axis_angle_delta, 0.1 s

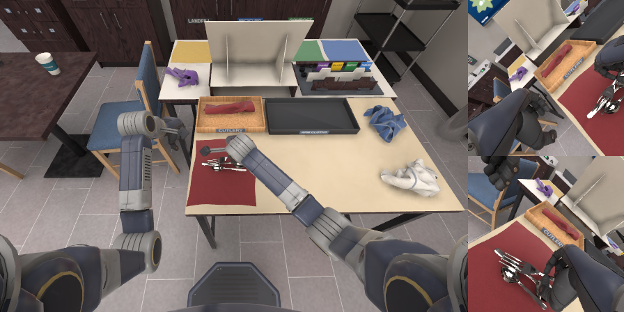R 538 7 52, -1 0 -100, 100 9 -1, 0, tips 18 37 106, 19 54 108, 7 45 63, -10 43 56, -22 41 51. L 553 199 128, 0 0 -100, -98 20 0, 37, tips 15 -21 125, 21 -73 125, 4 -73 125, -13 -73 122, -27 -76 109. Base. Head 0 56. Camera 105 1 707, 56 0 -83, 0 -100 0

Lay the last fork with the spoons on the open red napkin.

right position: -0.7 1.5 -0.7; rotation: -0.02 0.07 1.00 0.8; thumb: 0.0 0.5 -0.2; index: 0.1 -0.3 -0.2; middle: 0.0 0.0 0.0; ring: 0.0 -0.1 0.1; little: 0.1 0.0 0.1
left position: 0.0 0.0 0.0; gripper: 3.7; thumb: 0.0 0.0 0.0; index: 0.0 0.1 0.0; middle: 0.0 0.0 0.0; ring: 0.0 0.0 0.0; little: 0.0 0.0 0.0
base: 0.0 0.0 0.0
